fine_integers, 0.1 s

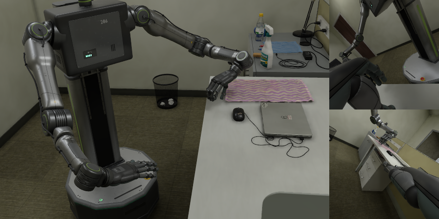R 707 -188 751, -4 29 -96, -13 95 30, 32, tips 66 123 89, 31 166 121, 5 179 124, -20 166 123, -44 137 112. L 426 501 803, -5 -24 -97, 17 96 -24, 60, tips 18 -17 148, 25 -95 149, 4 -95 149, -15 -96 144, -33 -98 130. Camera 1621 -595 1639, -74 47 -49, 57 82 -6
70719,-18775,75075,2163,-30816,-4669,3151,6594,12342,8890,3103,16612,12071,534,17935,12446,-2012,16578,12251,-4362,13711,11180,42566,50119,80299,-2653,-30820,3785,6034,1793,-1671,14821,2519,-9500,14941,439,-9469,14885,-1476,-9554,14429,-3271,-9798,13002

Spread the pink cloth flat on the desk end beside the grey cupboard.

70717,-18784,75073,2161,-30815,-4666,3141,6623,12337,8876,3100,16667,12026,531,17920,12462,-1978,16588,12237,-4357,13783,11107,41974,48486,82863,-2250,-30870,3810,7379,1793,-871,14821,2519,-10300,14941,439,-10269,14885,-1475,-10354,14429,-3270,-10498,13002
